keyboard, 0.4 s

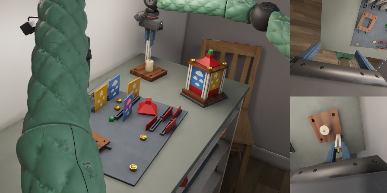R 68 568 1577, 1 100 1, -79 0 62, 18. L -144 370 663, 0 100 0, 52 0 85, 110. Base. Camera 709, 4 48 87, 100 -8 0

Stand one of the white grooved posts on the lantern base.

R> d1 f4 x18
